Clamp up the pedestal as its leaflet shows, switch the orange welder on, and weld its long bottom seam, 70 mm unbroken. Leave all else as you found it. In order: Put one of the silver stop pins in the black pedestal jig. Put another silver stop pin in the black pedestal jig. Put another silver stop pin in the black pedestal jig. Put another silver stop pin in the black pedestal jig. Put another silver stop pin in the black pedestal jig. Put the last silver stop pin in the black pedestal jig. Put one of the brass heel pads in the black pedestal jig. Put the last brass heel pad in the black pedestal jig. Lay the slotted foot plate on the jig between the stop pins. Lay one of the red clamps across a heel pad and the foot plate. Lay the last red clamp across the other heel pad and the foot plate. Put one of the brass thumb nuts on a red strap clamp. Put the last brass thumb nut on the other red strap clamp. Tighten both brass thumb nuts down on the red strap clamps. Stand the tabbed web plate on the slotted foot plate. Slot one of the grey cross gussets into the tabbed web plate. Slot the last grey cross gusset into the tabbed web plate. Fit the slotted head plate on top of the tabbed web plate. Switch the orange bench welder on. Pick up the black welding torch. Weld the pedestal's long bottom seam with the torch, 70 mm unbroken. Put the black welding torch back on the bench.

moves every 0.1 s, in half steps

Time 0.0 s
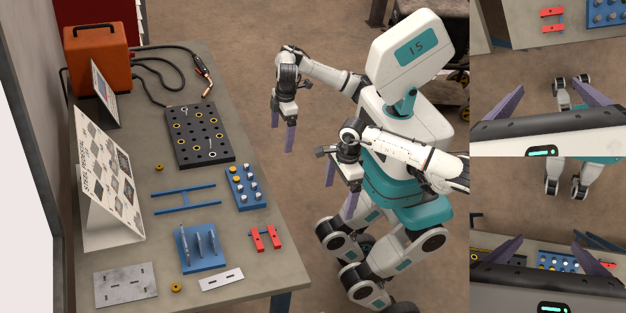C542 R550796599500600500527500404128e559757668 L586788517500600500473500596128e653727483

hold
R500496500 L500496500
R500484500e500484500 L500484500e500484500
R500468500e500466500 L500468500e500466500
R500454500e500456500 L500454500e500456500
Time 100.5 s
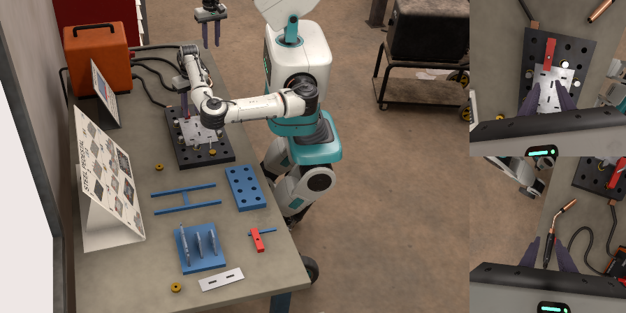C542 R485790746500600500408500461040e533747798 L469812652499600500581500559040e492757584

L543502405500446498500
L543502405500446498500
L543500407500446498500
L541500407500444498500
L541502405499444496500
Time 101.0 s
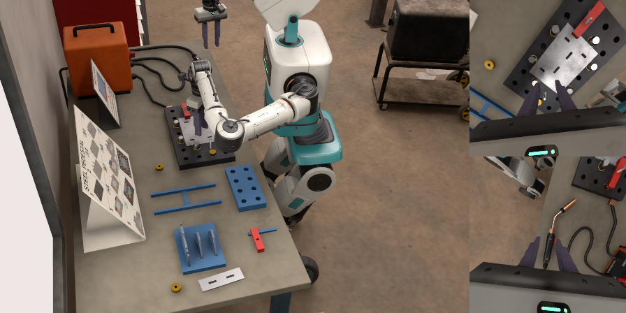C542 R485790746500600500408500461040e533747798 L480812626499600501540500592040e504759559

L543502405499446496500e572496421
L543500405498446498500
L541500407498446498500
L541500407500446498500
L541500405500448498500
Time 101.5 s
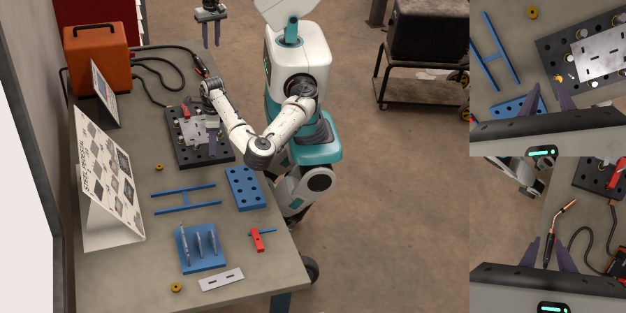C542 R485790746500600500408500461040e533748798 L491812600499600501490499599040e527759538

L541500405500448498500
L541500407500446498500
L541500407498446498500
L541500407498446498500
L541500407500446498500
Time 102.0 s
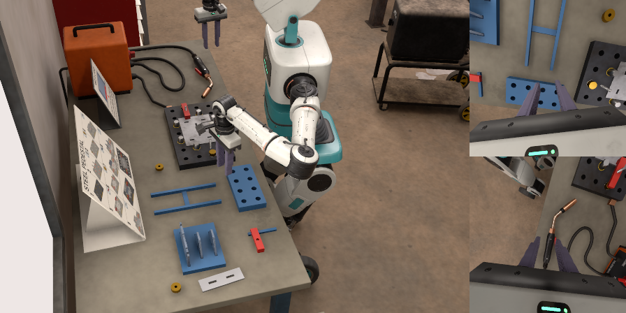C542 R485790746500600500408500461040e533748798 L502812574500600501442500581040e557758528

L541500405500446500500
L541500405498448500500
L541500407498448498500
L541500407498446498500
L541500405498446500500e569496517
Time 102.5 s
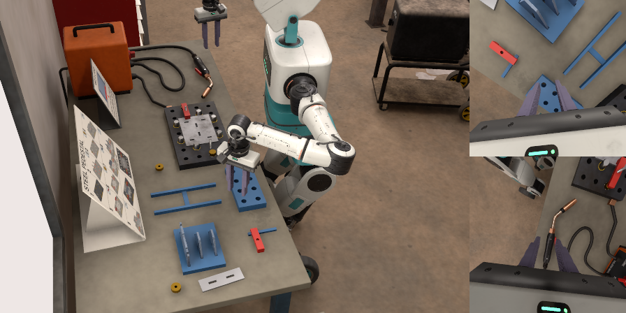C542 R485790746500600500408500461040e533748798 L513812548500600500409500542040e583755529

L541500405500446500500e561500518
L541500407500446500500e549498517
L541500407498446498500
L540502412498446498500
L537504418498442500500
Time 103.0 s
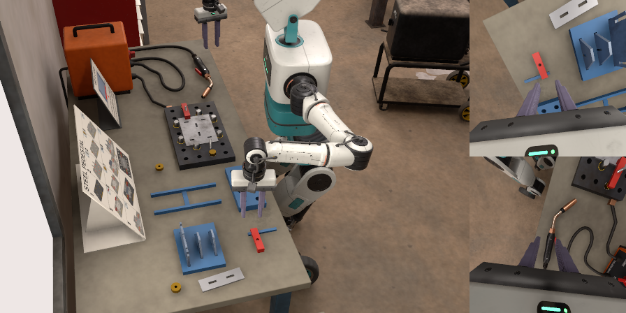C542 R485790746500600500408500461040e533747798 L524812522500600501400500490040e597754533

L529512433498452500500
L522528453
L512530470498496500500
L504516487
hold
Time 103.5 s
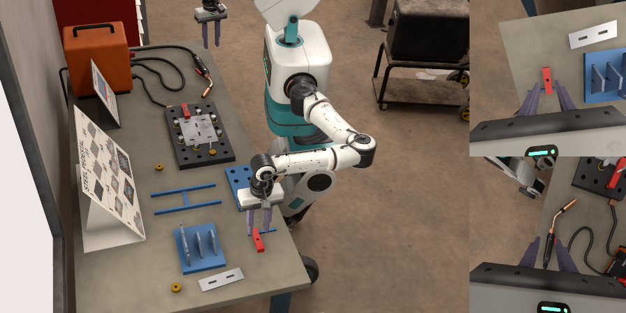C542 R485790746500600500408500461040e533747798 L528817513500600500403500474040e600753535

hold
hold
L500500500
L500504500
L500520498e498510498
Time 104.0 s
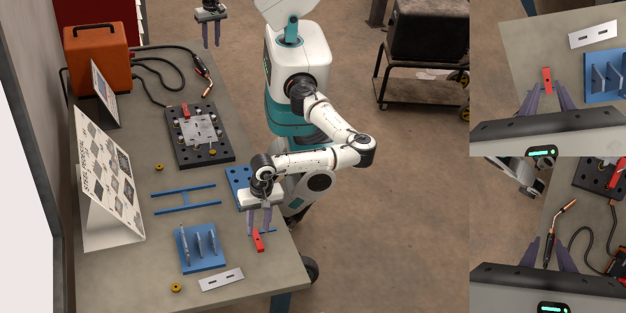C542 R485790746500600500408500461040e533747798 L528818513500600500403500475040e600753535

L502536498e500508500
L502540498
L502536498
L500532498500502500500
L500530500
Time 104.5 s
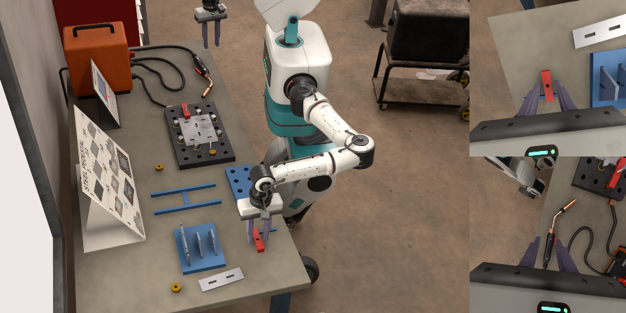C542 R485790746500600500408500461040e533748798 L528828512500600500403500475040e599753535

L500518500500500500500
hold
hold
L500500500500500500470
hold
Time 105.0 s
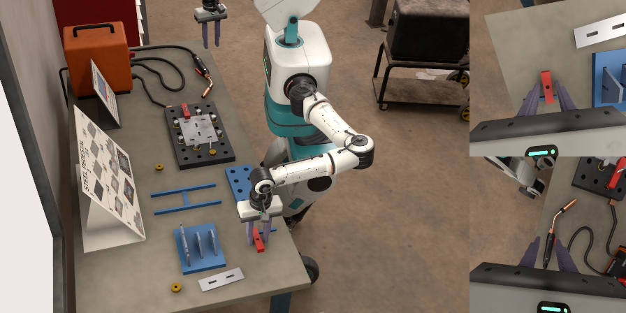C542 R485790746500600500408500461040e533748798 L528830512500600500403500475040e599753534

hold
hold
hold
hold
L498494502
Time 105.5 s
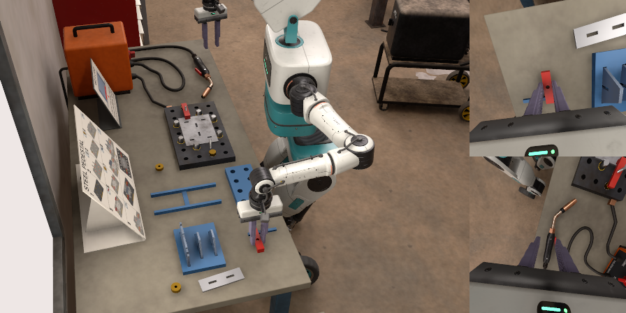C542 R485790746500600500408500461040e533748798 L528830512500600500403500475022e599753534

L497462507
L496432513500504500500
L490438530500520500500
L481462549500540500500
L471480565500558500500e485508492
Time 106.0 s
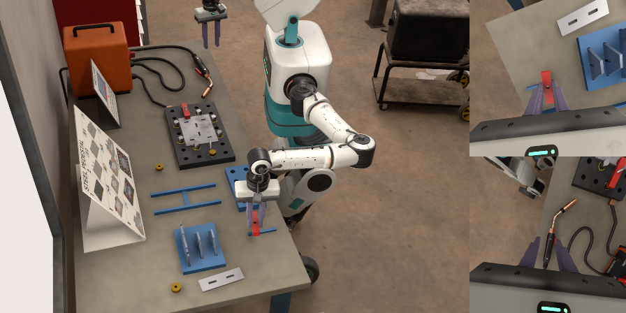C542 R485790746500600500408500461040e533748798 L525817521500600499400500497022e599753535

L468488575502570498500e480510489
L467490583502576498500e470506486
L464492590502576500500e464506485
L464492590500576500500
L464494590500576500500
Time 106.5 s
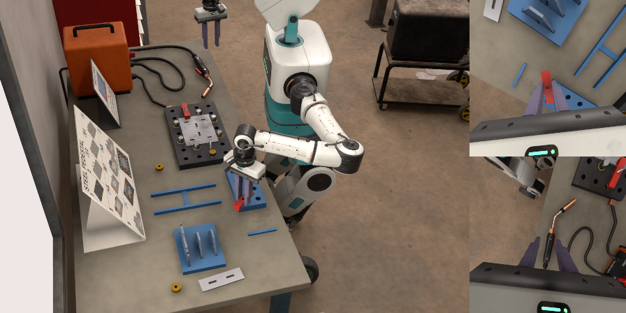C542 R485790746500600500408500461040e533747798 L516815545500600499423501564022e590755531

L464494590502576500500
L464494590502574500500
L464492590502574500500
L464492592502576500500
L462492590502576500500
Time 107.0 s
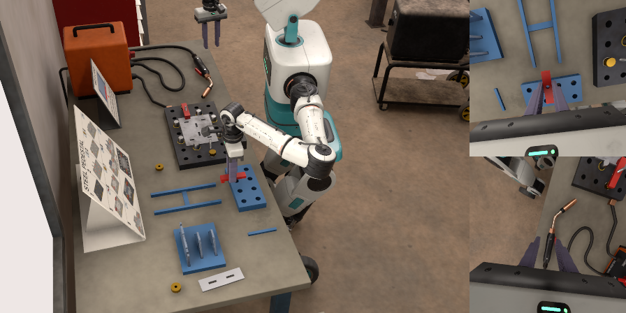C542 R485790746500600500408500461040e533747798 L506813570500600499486501599022e569756527

L464494590502574500500
L464494590502574502500
L464492590500576502500
L464492590500576500500e389500528
L462492590502574500500e394494537
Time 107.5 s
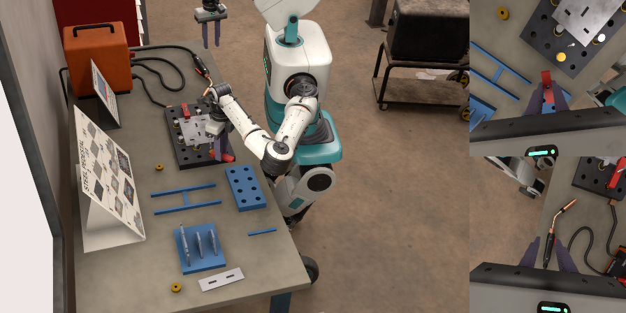C542 R485790746500600500408500461040e533747798 L497811595500600499555500583022e539758532

L462492590502574500500
L466492588500576502500
L470494577500576502500
L474498562502570502500
L479508551502546500500
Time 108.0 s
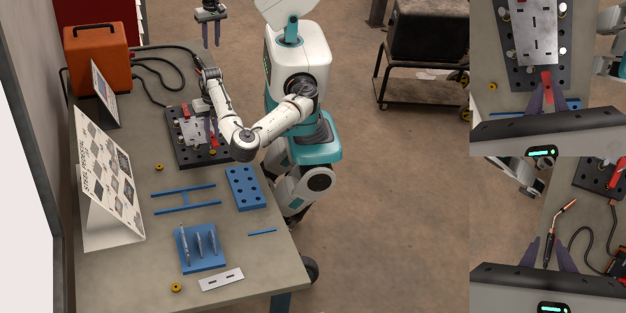C542 R485790746500600500408500461040e533747798 L489810616500600500595500530022e516758546

L484514541500520500500
L491512523500506502500
hold
hold
L500498500
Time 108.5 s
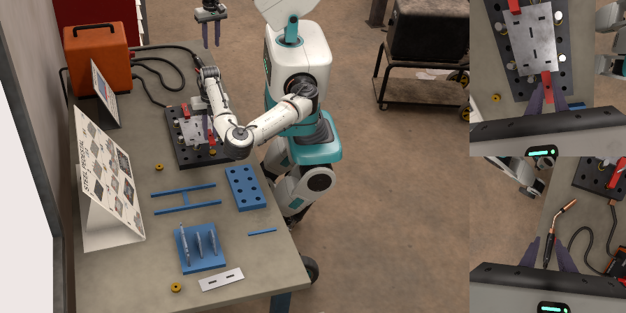C542 R485790746500600500408500461040e533747798 L487812620499600500597501525022e511760551

L500500500
L500508500502500500500
L502520500504500499500
L502526500
L500526500
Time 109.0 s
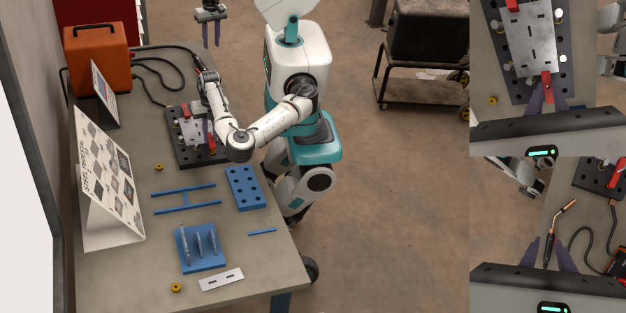C542 R485790746500600500408500461040e533747798 L487817620500600502597500525022e512762549

L498528500
L498528500
L500518500
hold
hold
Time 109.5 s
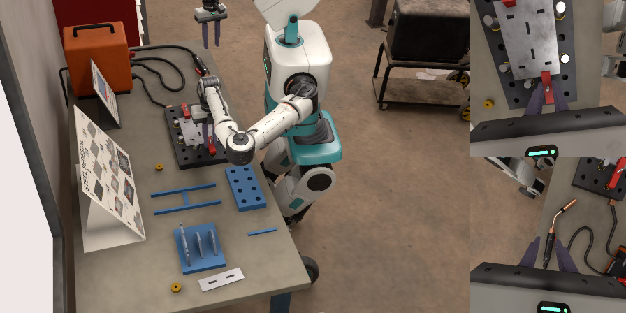C542 R485790746500600500408500461040e533747798 L487822620500600501597500525022e513764549

L500502500500500500524
Le500494500
hold
hold
hold
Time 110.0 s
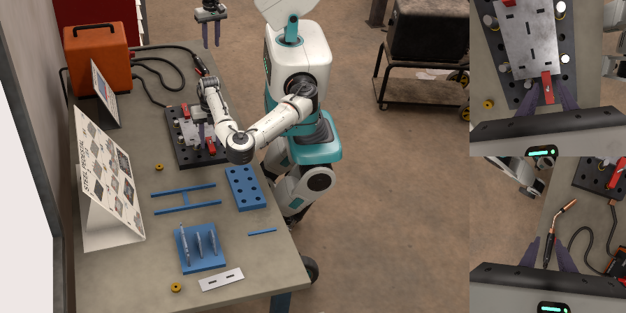C542 R485790746500600500408500461040e533747798 L487822620500600501597500525046e513764549

hold
L500480500
L495446497
L480436491500496500500
L458452478500488500500
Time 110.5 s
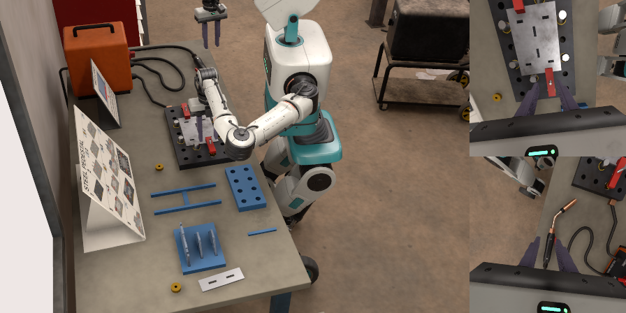C542 R485790746500600500408500461040e533747798 L484812619499600501596500527046e512760550

L437474467500478500500
L419490459500472498500
L413498454498470500500
L410500452498470500500
L408500450498470500500e484492514
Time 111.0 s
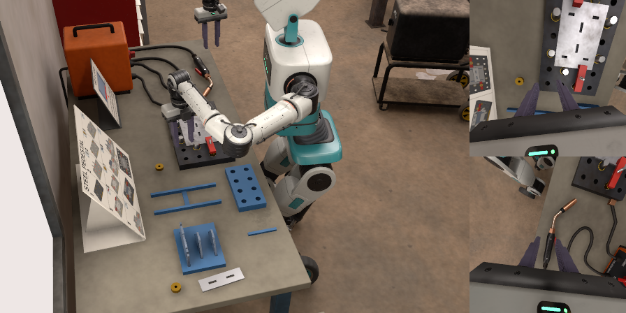C542 R485790746500600500408500461040e533747798 L461809607501600501585498552046e510758552

L408502452498468502500e481488523
L415504455498470502500
L430510461498474502500
L448524473498482502500
L469546484498492502500
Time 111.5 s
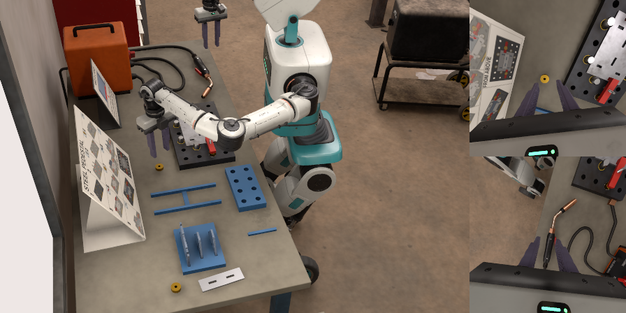C542 R485790746500600500408500461040e533748798 L442813598501600501572499570046e505758558

L485546492
L493524497
hold
hold
hold
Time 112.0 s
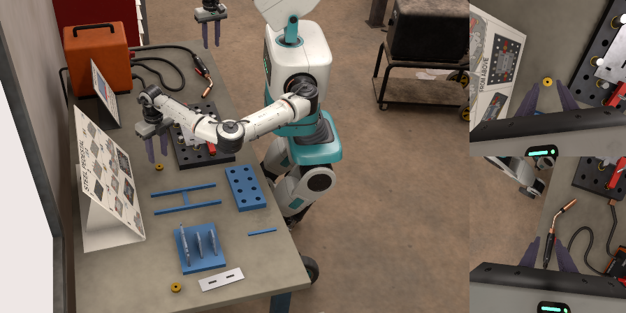C542 R485790746500600500408500461040e533748798 L441818597500600500572500570046e505760558

L502520498
L504538497
L502542498
L500536498
L500534500
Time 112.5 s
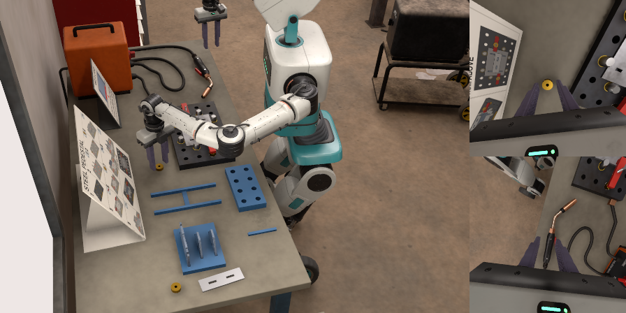C542 R485790746500600500408500461040e533748798 L442827597500600500572500570046e505764558

L500532500
L500520500
hold
hold
L502500500500500500470
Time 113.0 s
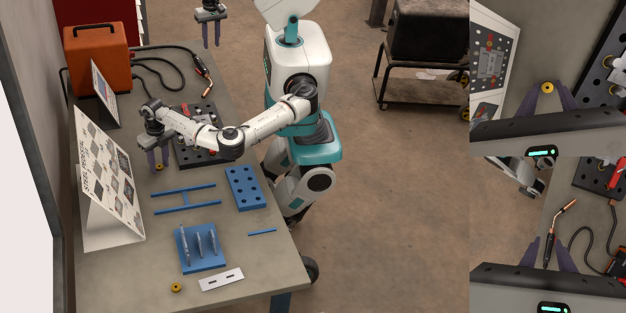C542 R485790746500600500408500461040e533748798 L442830597500600500572500570046e506766558

hold
L500500500
hold
hold
hold
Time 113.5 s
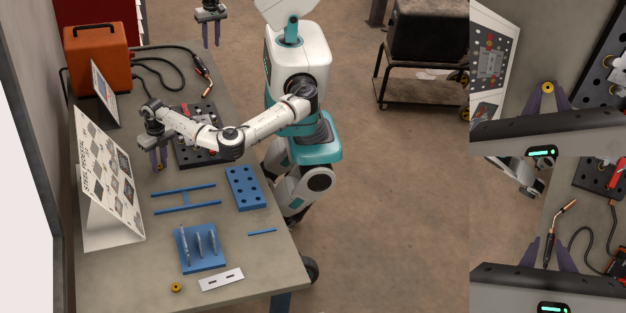C542 R485790746500600500408500461040e533748798 L442831597500600500572500570029e506766558

L500494500
L502462502e501474496
L511430507e501464494
L537428519
L563446533
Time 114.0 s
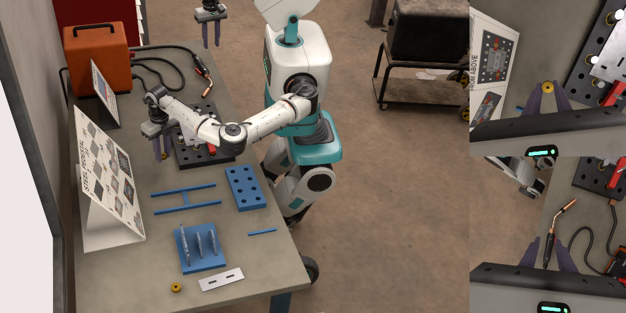C542 R485790746500600500408500461040e533748798 L447818600499600500572500570029e507761556

L581464543
L592476550
L594482551
L596482551e512488486
L596482553
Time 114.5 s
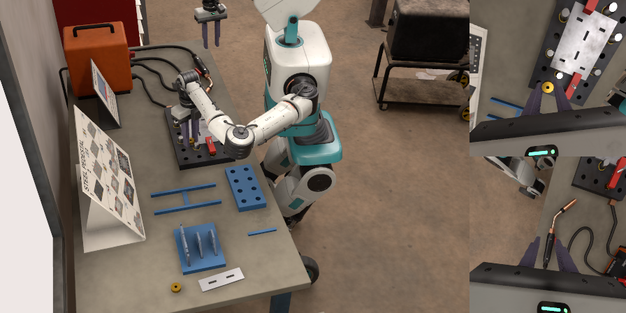C542 R485790746500600500408500461040e533748798 L472811612499600500572501570029e512759550

L592486550
L574498540
L553510529
L527510516
L509504507
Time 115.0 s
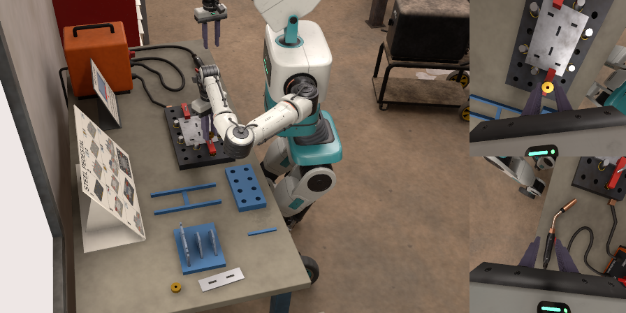C542 R485790746500600500408500461040e533748798 L487811620500600500572500570029e511758550

hold
hold
L498510500
L498522500
L500526498
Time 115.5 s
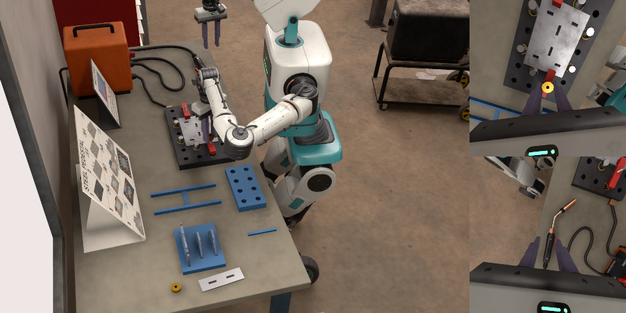C542 R485790746500600500408500461040e533748798 L487814620500600500572500570029e511760550

L500524498
L500516500
hold
hold
L500502500500500502517
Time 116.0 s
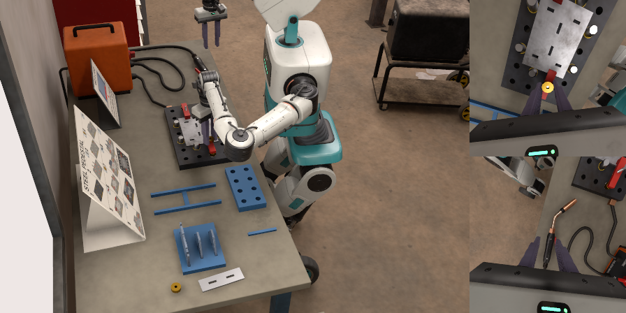C542 R485790746500600500408500461040e533748798 L487817620500600500572500570029e512761550

hold
hold
hold
hold
hold
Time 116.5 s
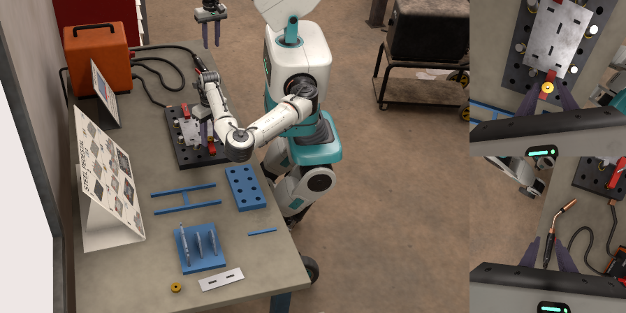C542 R485790746500600500408500461040e533748798 L487817620500600500572500570046e512761550

L499482494
L497454480
L494448458496504499500
L495468434492514497500e529478476
L492488414487520496500e542474466
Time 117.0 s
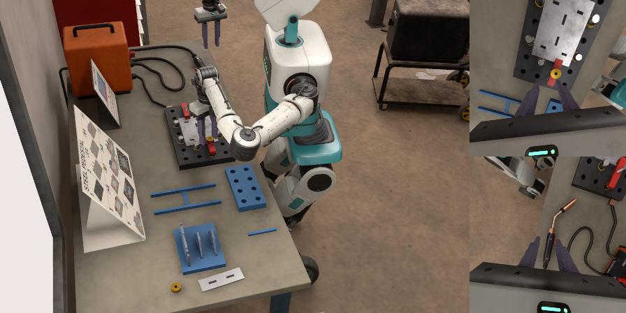C542 R485790746500600500408500461040e533748798 L486808609501600496576502565046e516757546

L490496398485520496500e549480463
L489498391485520496500e552494464
L489500391487520496500e554498466
L489500391487520496500
L489498391486522498500
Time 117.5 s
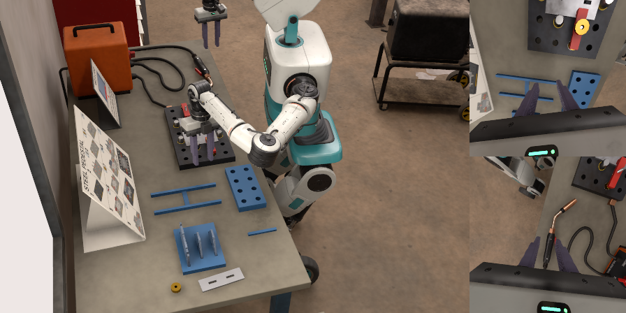C542 R485790746500600500408500461040e533748798 L482808579502599484587506548046e530754537

L489500391486522498500
L489500391486520498500
L487500391485520496500
L487498391485522496500
L487498391486522498500
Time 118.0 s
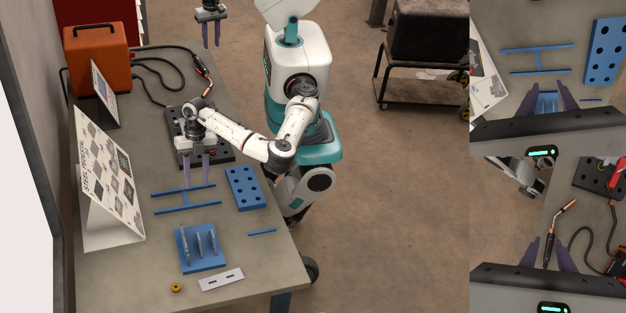C542 R485790746500600500408500461040e533748798 L478808549501596472595508529046e541756532

L489498391486520498500
L487500391486520498500e529494494
L485500391486522498500
L485496391486522498500
L485498391486522498500
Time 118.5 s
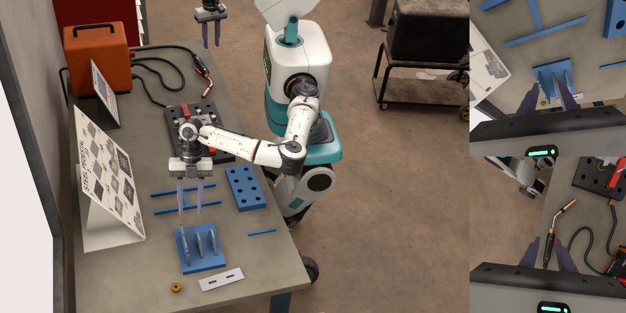C542 R485790746500600500408500461040e533747798 L474807519497592461599507509046e549755529

L485498391486522498500
L485498391486522498500
L483498391486522498500
L483498391486520498500
L483496393486522500500
